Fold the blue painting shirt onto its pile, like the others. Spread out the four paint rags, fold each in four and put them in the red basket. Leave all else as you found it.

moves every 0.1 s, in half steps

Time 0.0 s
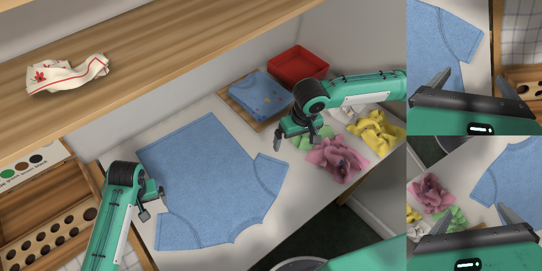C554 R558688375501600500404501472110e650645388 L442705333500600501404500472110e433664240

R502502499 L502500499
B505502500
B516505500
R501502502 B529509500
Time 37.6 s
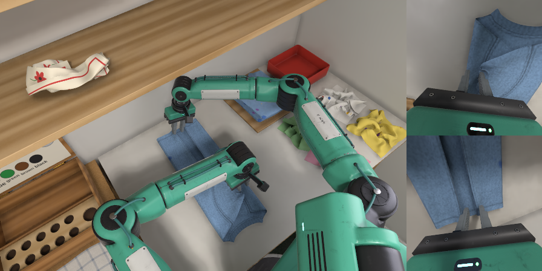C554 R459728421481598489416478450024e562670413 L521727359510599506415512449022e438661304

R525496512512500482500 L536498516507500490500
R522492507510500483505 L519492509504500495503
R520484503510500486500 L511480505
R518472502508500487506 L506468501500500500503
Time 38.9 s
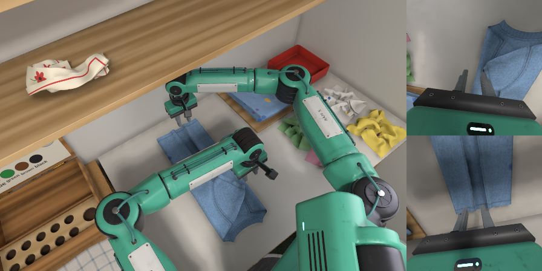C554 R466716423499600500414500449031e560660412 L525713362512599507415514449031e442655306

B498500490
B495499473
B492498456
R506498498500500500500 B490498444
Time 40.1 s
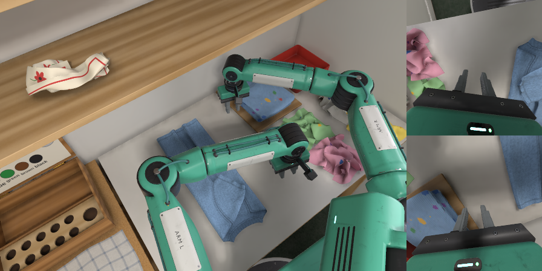C554 R515716436500600500404500471031e603660402 L557713362513599504405514472031e462655329

hold
hold
hold
R496500498500494500500 L481500494500504500500
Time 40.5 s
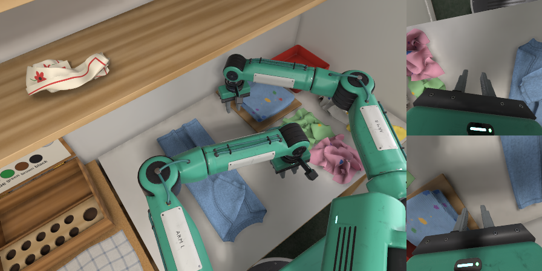C554 R515716436500600500404500471031e603660402 L557713362513599504405514472031e463655329

R496498498500488500503 L460500489501508502500
R490498497500482500500 L432498484500514503500
R488498496500476500500 L413498481501518504503
R486498498502472499500 L400498480501520504500
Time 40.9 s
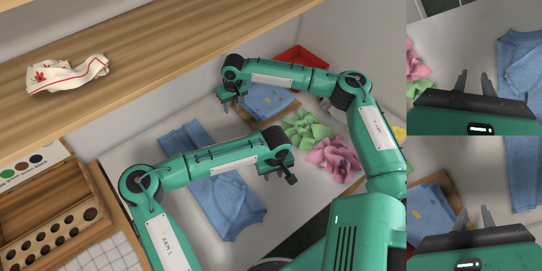C554 R513715436500600500410500457034e601660402 L542713359511599503402511483034e451655324

R486498498502470499500 L398498481499520506500e424496451
R483498497500468500500 L395498483499522506500e425492445
R483498497500468500500 L398498487499522506500
R483498497500468500500 L401500492499522506500
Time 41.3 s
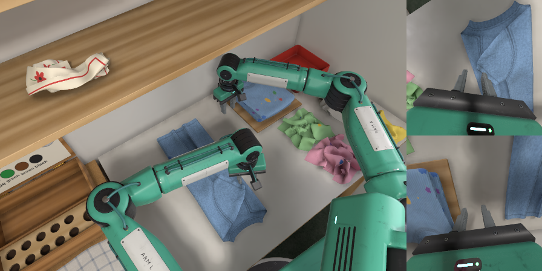C554 R510715436500600500422500437034e598660402 L520712356508600501400508499034e435655313

R480500497501468502500 L406500495499522506500
R480500497501468502500 L410500500500522507500
R480500497502468499500e470494496 L413500505500522507500
R480500497502468499500 L420502512499522506500
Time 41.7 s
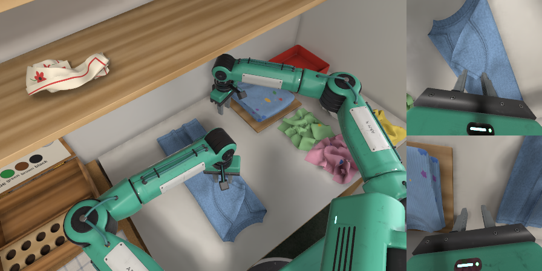C554 R506715436500600500440500420034e594661401 L501712357504600500401504515034e425656303

R478498496500470500503 L427502518501522504503
R479502498500470500500 L433502523501522504500
R479500498501468502500 L440500530501522504500
R478500496501468502500 L447502535501522504500
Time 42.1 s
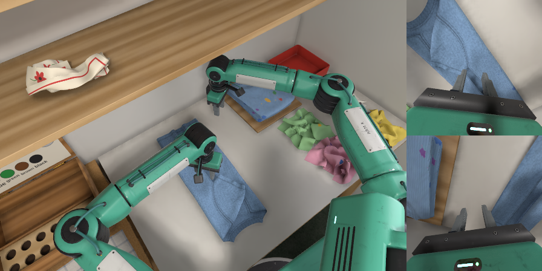C554 R501714436500600500460500408037e589661401 L487712363501600500405501531037e420657298

R478500496500470503500 L452502539503522500500e498500497
R475502493500468503500 L452502543504524499500
R474504494501468504500 L454502545504522499500
R474504494501470504500 L455504547503522498500
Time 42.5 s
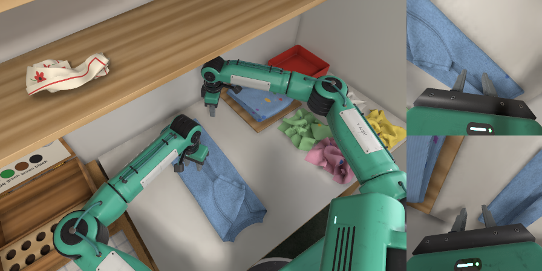C554 R495715435498600499482499402037e584662400 L476712373502600502412501547037e420658297

R472504495501470504500 L453506548503522498500
R471504494501468504500e465502493 L453508551503524498500
R470506492501468504500e469498490 L454508552504524499500
R470506492501470504500 L452508553504522499500e516504523
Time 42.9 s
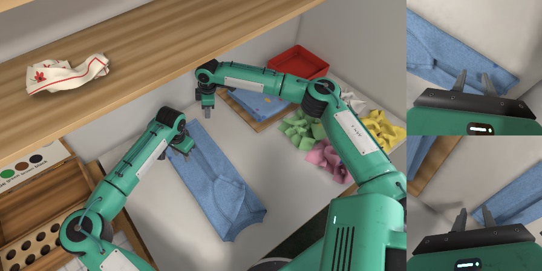C554 R489716434495600499506499400037e579662398 L466714385504600503421501562037e421661299

R470506492500470503500 L453508555504522499500
R468508493500468503500 L453508558503522498500
R467510491501468504500 L453512558503522498500
R465508493501470504500 L452510561504522499500
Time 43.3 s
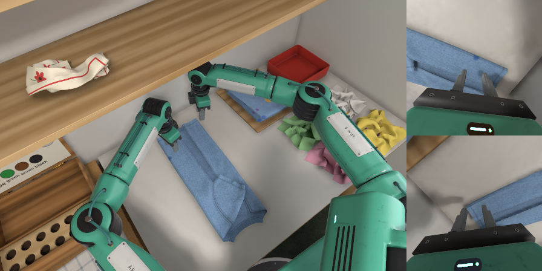C554 R482717433493600497529499404037e572663396 L456716397507600504432502574037e425663304

R466506490501470504500 L455510561504524499500
R469508490501470504500 L457512560504522499500
R470508492500474503500 L459510556504520499500
R477508495501480502500 L468508545503516500500
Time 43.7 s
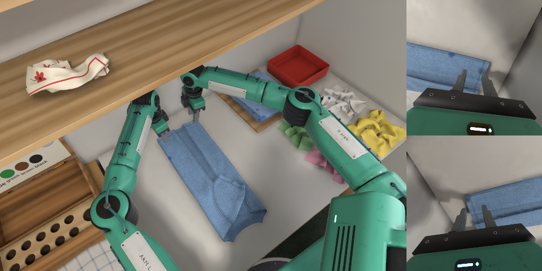C554 R474719431492600495548499412037e564665393 L446718410509599505445501583037e434666313

R484504494501486502500 L480506531503510500500
R494502495501492502500 L493502515
L498500504
R502500499 L500500497500500500500
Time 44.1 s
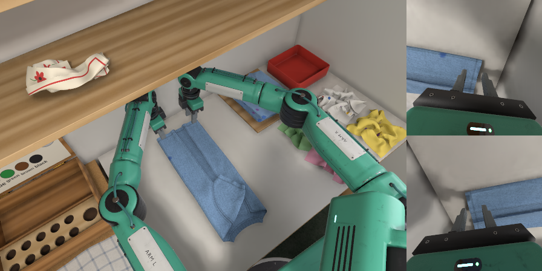C554 R473719431491599495552500415037e562666392 L444718413509599506447500585037e438666316

R502500499
hold
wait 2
R504500499 L504500499
hold
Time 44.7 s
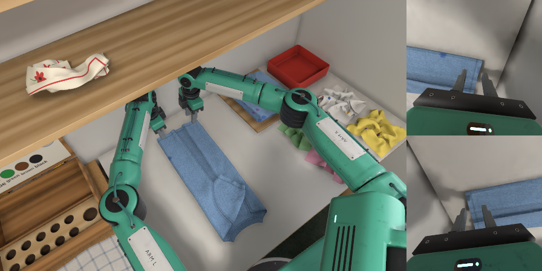C554 R473719431491599495552500415037e562666392 L444718413509599505447500585037e438666317

R504500499
R503500498
hold
hold
R503504498 L503504498
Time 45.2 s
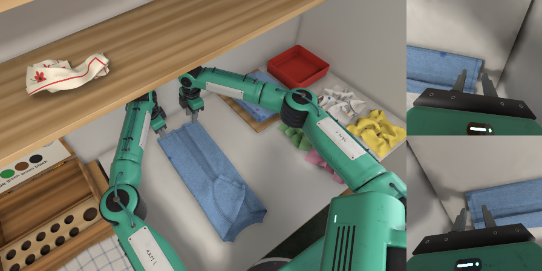C554 R473719431491599495552500415037e562666392 L445718414509599505447500585037e439666317

R505510497e492502496 L505510497e505498504
R507518495e497510500 L507518493
R507520495500500500503e497514500 L506520491500500503503
R507524495502500499500e497512500 L507522493
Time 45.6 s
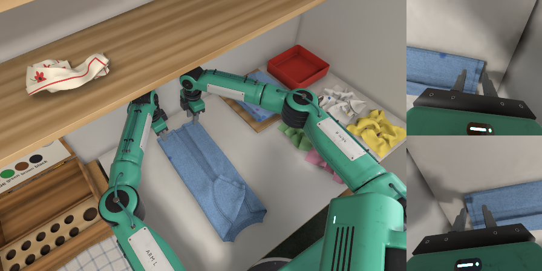C554 R474722431492600495552500415038e563667393 L445721413509599505447500585037e438667316

R507528495 L507526495
R507528495 L504528495
R505528497 L502528496498500501500
R503526498 L500526497
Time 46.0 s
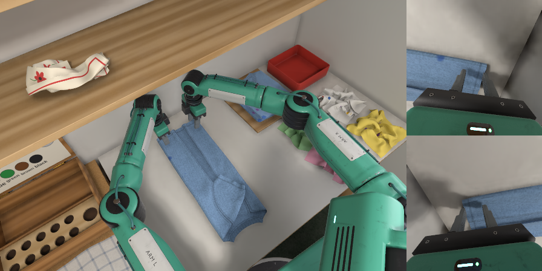C554 R475727430492600495552500415040e565670393 L446726412508600505447500585040e438670316

R502524499 L503524498
R502518499 L502520496
R500514497 L500514497
hold
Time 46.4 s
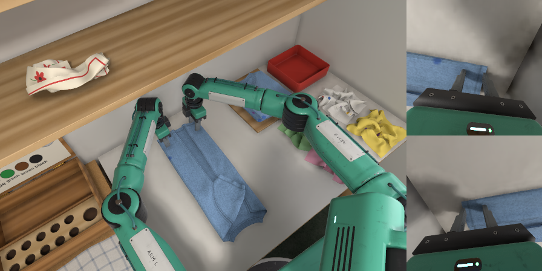C554 R475731430492600496552500415040e564672393 L446730412507600505447500585040e438672316

R500508497499500498500
hold
hold
R504506495500500500494 L503506493500500500493
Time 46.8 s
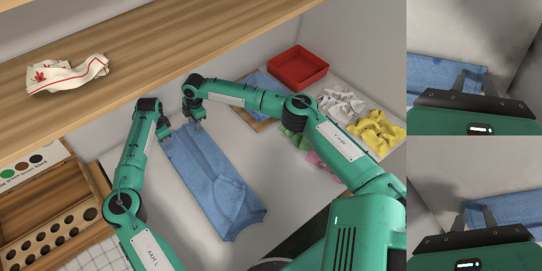C554 R475731430493600495552500415040e564672393 L446730412507600505448500585040e438672316

R506506491500500500490 L506506491500500500490
R506506488500500500490 L505504489500500500494
R506506491500500500490 L506504491499500498490
R505506494 L504506492
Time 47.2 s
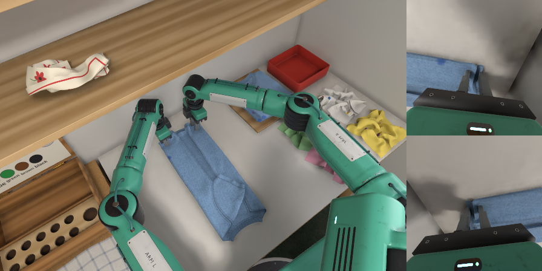C554 R476731429492600496552501415021e566672394 L447730411507600505447499585021e436672315

R505506494499500498493 L504506492500500500493
R506506491 L506506491
R506506491499500498494 L506506491498500501494
R506506491 L504506492
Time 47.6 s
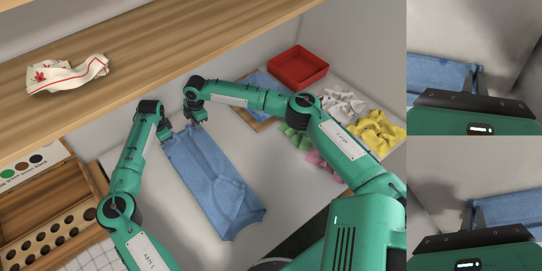C554 R476731428493600496552500415009e567672394 L448730410507600505447499585009e435671314

R506506491500500500495 L504506492499500498495
R505506494500500500495 L504506492499500498495
R504506495
hold
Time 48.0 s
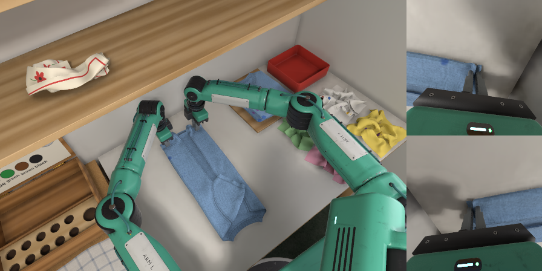C554 R477731427492600496552500415007e568672395 L448730409507600505447500585007e434672313

hold
hold
R507498493501500502500 L505498489501500502500
R511488485505500504500 L510490483505500504500
R517474476510500507500e542476517 L514476475511502505500
